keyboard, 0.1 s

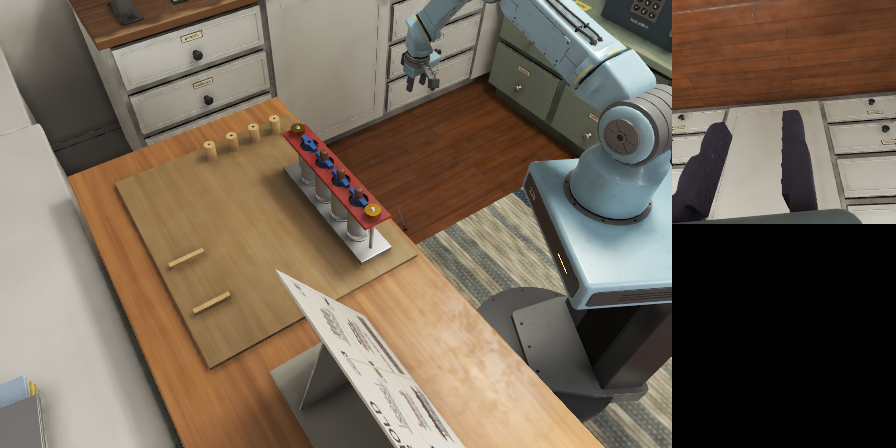R 199 918 1286, -6 99 11, -78 2 -62, 40. Camera 1703, -1 76 65, 100 2 0

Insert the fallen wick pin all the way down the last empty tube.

> d11 f22 w12 i1 e6 j1
